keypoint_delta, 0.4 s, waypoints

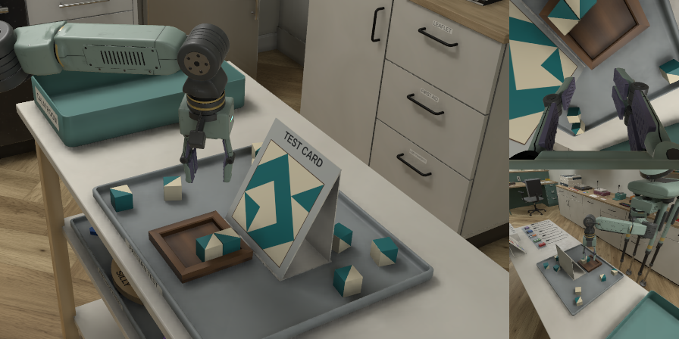R -53 691 1089, 3 99 16, -99 1 17, 52. Base. Camera 828, 2 53 85, 100 -4 0

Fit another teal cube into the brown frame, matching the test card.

R513500606497501469498501415
